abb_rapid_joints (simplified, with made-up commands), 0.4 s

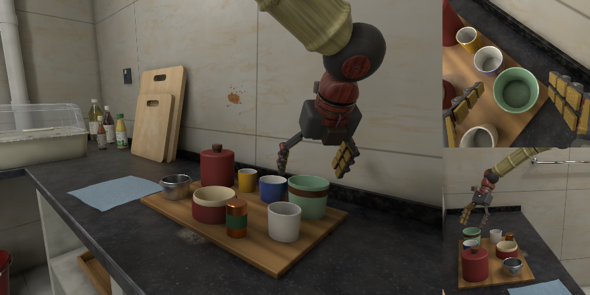R joints 35 44 42 39 45 54 77, 774 -318 119, 45 38 -80, 65 -76 1, 113. Torso joints 258. Camera 222 -541 281, 73 65 -19, 66 -75 -1
MoveAbsJ [34.5,43.5,42.2,39.1,45.3,53.6,77.2], v10, fine, tool0;
g_MoveTo 112.9;
Set_torso [258.1];

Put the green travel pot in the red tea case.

MoveAbsJ [34.5,45.7,42.5,38.3,46.4,52.3,75.5], v80, fine, tool0;
